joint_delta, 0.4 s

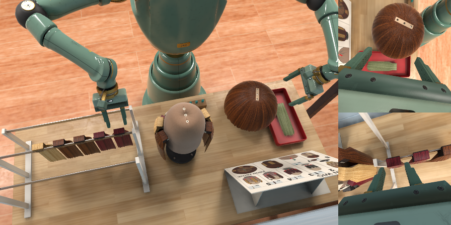R joints 119 68 -121 119 -132 70 38, 503 -331 313, 49 0 -87, 1 -100 0, 48. L joints 71 64 -72 77 143 -102 -60, 472 373 237, -11 -50 -86, -98 19 2, 106. Torso joints 356. Base. Camera 920 -231 1205, -42 9 -90, 20 98 0

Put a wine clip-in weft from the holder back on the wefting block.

L513455502460506431437504 B500500500
